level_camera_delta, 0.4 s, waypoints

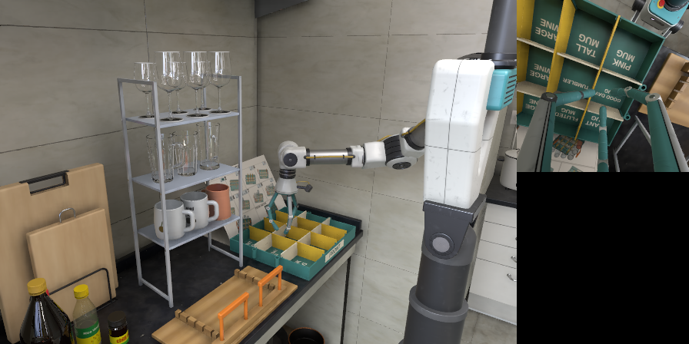R 98 636 1286, -4 100 -4, -71 -5 -70, 35, tips 0 -24 199, 21 12 199, -21 12 199. Base. Camera 746, 0 31 95, 100 -1 0

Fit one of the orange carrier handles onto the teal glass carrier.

R480462396500554497500t500500500i500500500m500500500 B500500500
